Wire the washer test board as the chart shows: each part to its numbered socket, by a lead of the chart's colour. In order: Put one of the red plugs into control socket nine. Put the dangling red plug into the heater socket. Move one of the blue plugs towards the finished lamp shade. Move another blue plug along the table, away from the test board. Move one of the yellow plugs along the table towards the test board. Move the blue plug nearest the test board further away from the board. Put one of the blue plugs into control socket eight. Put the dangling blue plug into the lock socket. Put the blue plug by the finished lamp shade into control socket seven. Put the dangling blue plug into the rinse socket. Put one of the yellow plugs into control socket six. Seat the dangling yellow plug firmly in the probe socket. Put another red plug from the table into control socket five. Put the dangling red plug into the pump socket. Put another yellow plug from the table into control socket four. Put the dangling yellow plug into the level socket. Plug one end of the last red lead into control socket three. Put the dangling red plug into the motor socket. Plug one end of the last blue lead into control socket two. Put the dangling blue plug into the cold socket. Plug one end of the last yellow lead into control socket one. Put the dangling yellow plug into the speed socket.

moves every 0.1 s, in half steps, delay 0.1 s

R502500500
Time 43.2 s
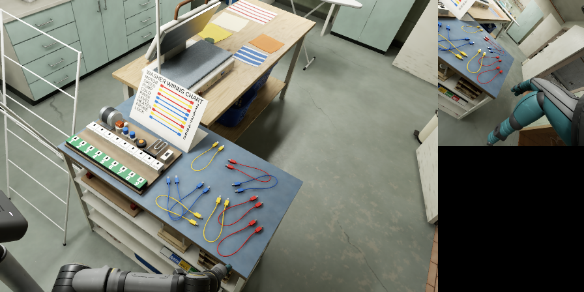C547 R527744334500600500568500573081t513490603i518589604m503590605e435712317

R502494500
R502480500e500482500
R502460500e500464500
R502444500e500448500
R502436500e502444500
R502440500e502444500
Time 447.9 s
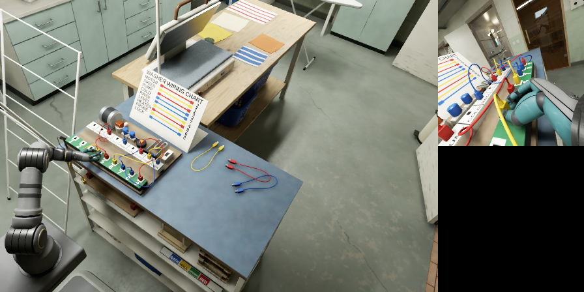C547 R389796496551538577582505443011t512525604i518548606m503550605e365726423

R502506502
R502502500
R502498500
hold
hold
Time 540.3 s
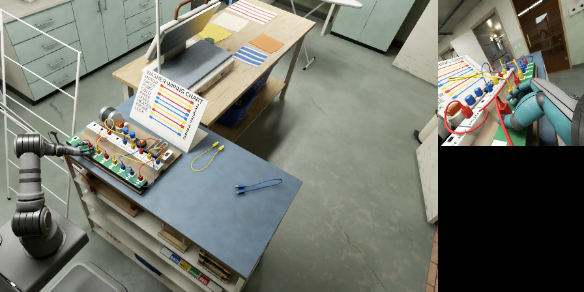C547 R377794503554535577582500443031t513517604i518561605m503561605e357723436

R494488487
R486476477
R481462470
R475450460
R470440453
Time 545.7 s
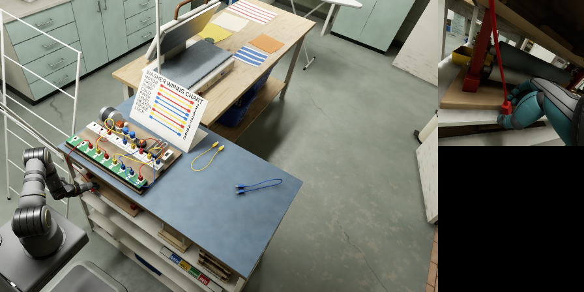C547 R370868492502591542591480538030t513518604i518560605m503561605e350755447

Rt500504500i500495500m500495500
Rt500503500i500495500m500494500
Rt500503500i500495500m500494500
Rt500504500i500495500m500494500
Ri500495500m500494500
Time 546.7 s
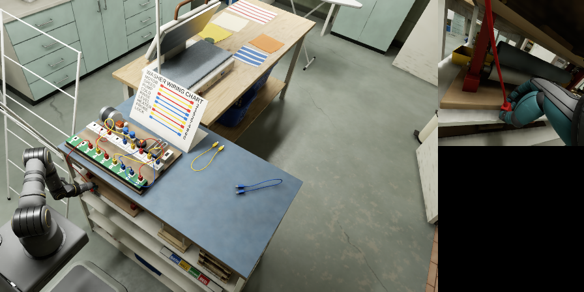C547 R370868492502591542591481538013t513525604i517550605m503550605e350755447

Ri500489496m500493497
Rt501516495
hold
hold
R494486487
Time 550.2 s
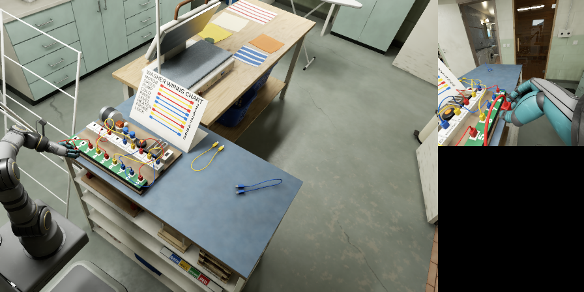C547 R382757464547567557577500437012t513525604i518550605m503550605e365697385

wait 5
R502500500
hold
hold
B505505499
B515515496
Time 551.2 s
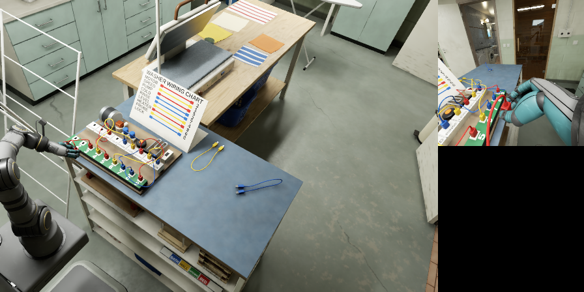C547 R382757464547567557577500437012t513525604i518550605m503550605e365697385

B525525493
B528529492
B523524494
B512513497
hold
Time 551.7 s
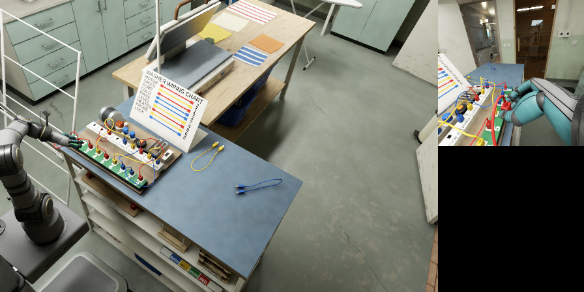C547 R380757478549567556576499435012t513525604i518550605m503550605e361697399

hold
hold
hold
hold
hold
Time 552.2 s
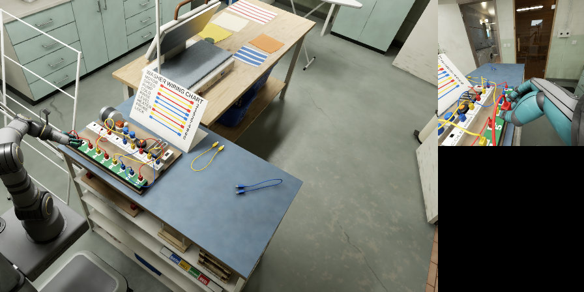C547 R380757479549567556576499435012t513525604i518550605m503550605e361697400

R500504533500498500500
R497508567500496502500
R493514607498492502500
R493518631498490502500
R490522645500488502500
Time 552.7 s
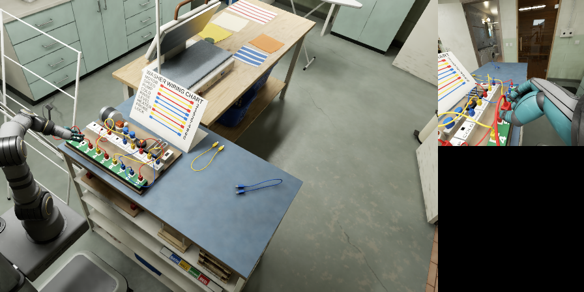C547 R379758489547568557578500437012t513525604i518550605m503550605e360698408

R488526653500488500500
R486530656502488500500
R482532655502486500500
R480536653502484500500
R479540647502484500500
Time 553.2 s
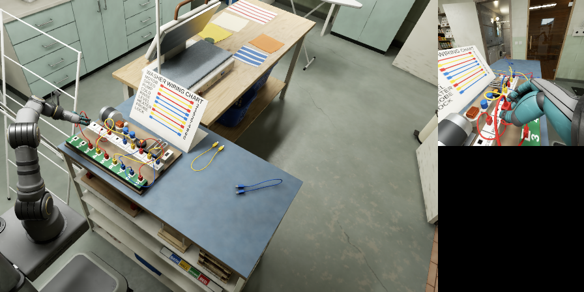C547 R376764520542568560582500443012t513525604i518550605m503550605e359707434

R481546629502484498500
R484552605502486498500
R489554569
R494556542t501518494i499488495m501493497
R499550518502496500500
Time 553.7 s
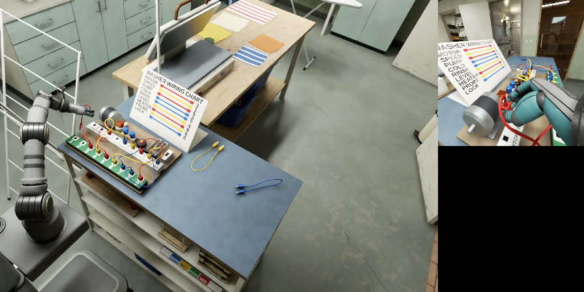C547 R372774543537568563587499450012t513525604i518550605m503550605e355724452

R500544508
R500530502
hold
hold
R502500498
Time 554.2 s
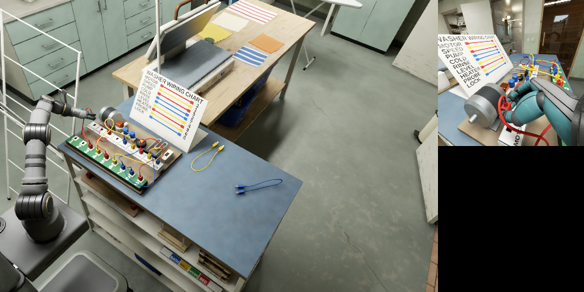C547 R372781544536567564587499451012t513525604i518549605m503550605e355728455

R502500498
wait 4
R502498498
hold
hold
R502510498502502502500
R502524498503502505500
R500538498503502507500
R500542498502502509500
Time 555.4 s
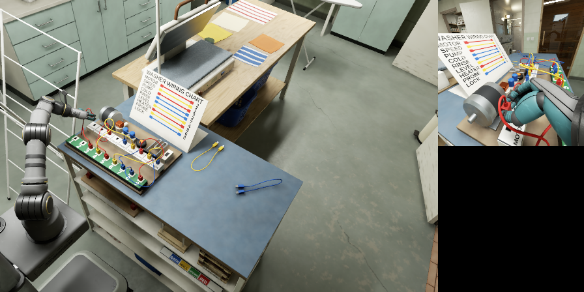C547 R372783544536567565587501450012t513525604i518549605m503550605e355728455

R500538498
R502532498
R502524500
R502518500
R502512500
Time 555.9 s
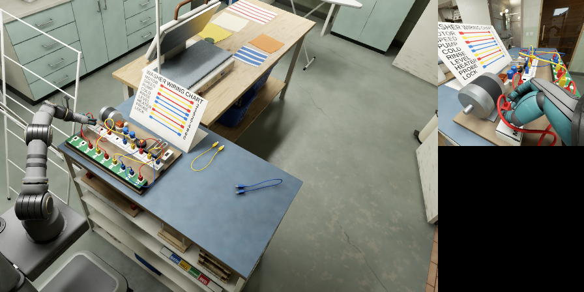C547 R372790544534568565586504450012t513525604i518549605m503550605e355731456

R502508498
hold
hold
hold
R500506500t502521492i498486494m500491496
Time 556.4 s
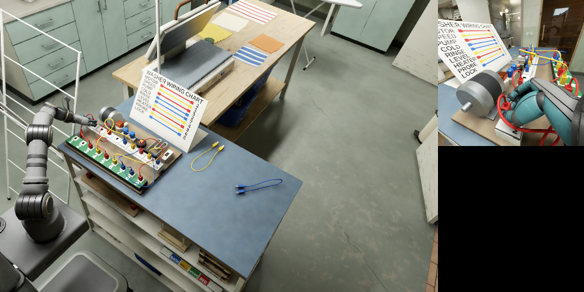C547 R372792544534568565586504450012t513525604i518549605m503550605e355731457

R500514502t504532485i498479490m500488494
R497520504t504535483i499477489m501486494
R495526505t504534482
R495528505t504535482i499476488m501486493
R495530505m500485493
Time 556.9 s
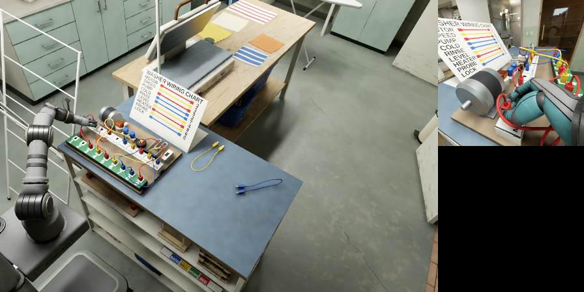C547 R372794544535567565586504450011t513527604i517550605m504550606e355733457

R493528507
hold
R497518506
R499518504
R499512504
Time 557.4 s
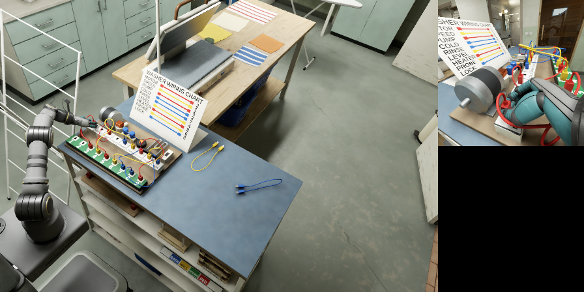C547 R371795544535567565586504449011t514527604i518550605m505551606e355734458

R500506502
R502500500
R502496498
R502494498
hold
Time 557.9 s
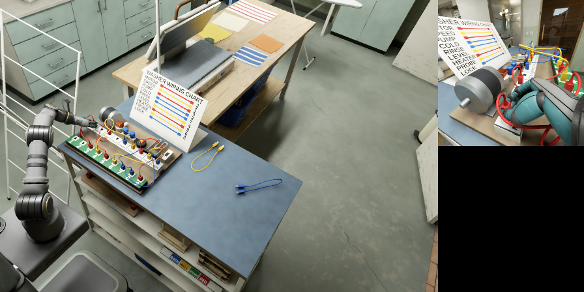C547 R371795544535568565586504450011t514527604i518550605m505550606e355733457

R502496498
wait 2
Rt504532484i498477489m499486493
Rt502518493i499489495m499495497
Rt500500499i499504499m499505499
Rt500494500i500509500m500508499
Rt500493500i500509500m500508499
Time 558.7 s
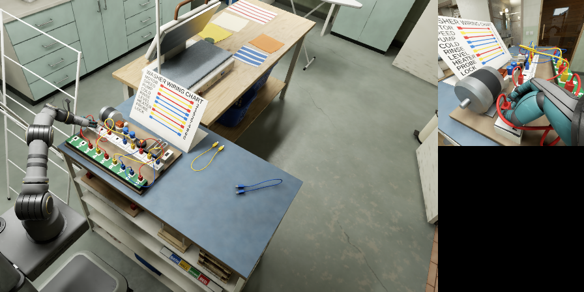C547 R372795544534568565586504450013t513526604i518551605m504552605e355733457

Rm500505500
Ri500502500m500501500
Rt500500501
Ri500499500
Rt500501500
R501496494
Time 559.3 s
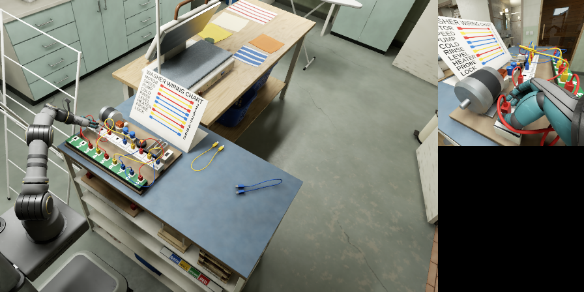C547 R372794544534568565586504450026t513520605i518559605m504558605e355732457

R498492487
R496482477
R494474466
R498460459
R501448455
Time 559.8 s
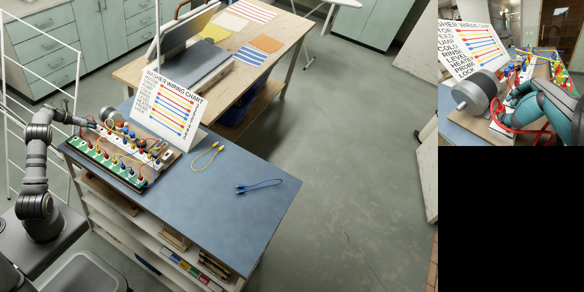C547 R371792540534568565586504450026t513520604i518558605m504558605e356729455

R505434452
R507420453
R511410453
R513404456
R512410462
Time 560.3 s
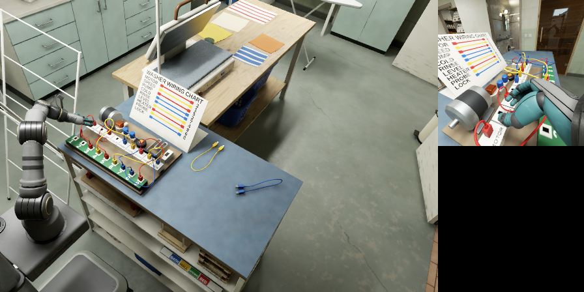C547 R372777531534568565586505450026t513520604i518558605m504558605e358717446

R510424469
R509444477
R507464485
R506478491
hold
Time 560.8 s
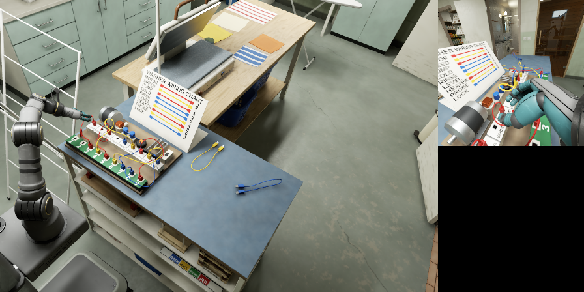C547 R373764526534568565586504450026t513520604i518558605m504558605e359709437

R502494498
hold
hold
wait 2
B500499500
B500496500
